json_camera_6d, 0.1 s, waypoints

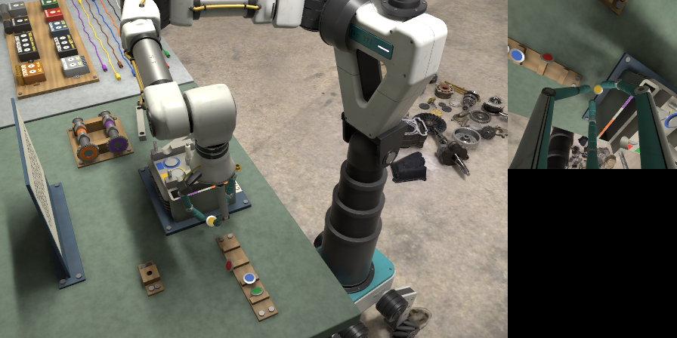R -83 101 981, -4 68 73, -43 -67 60, 30, tips 0 -11 199, 23 13 200, -23 13 200. Camera 777, 0 -74 -68
{"arm": {"position": [-0.083, 0.101, 0.981], "rotation": [-0.902, 0.289, -0.322, -0.430, -0.672, 0.603], "gripper": 0.030, "thumb": [0.000, -0.011, 0.199], "index": [0.023, 0.013, 0.200], "middle": [-0.023, 0.013, 0.200]}}

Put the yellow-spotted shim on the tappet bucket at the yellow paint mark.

{"arm": {"position": [-0.084, 0.105, 0.989], "rotation": [-0.908, 0.279, -0.312, -0.416, -0.675, 0.609], "gripper": 0.031, "thumb": [0.000, -0.011, 0.199], "index": [0.023, 0.013, 0.200], "middle": [-0.023, 0.013, 0.200]}}
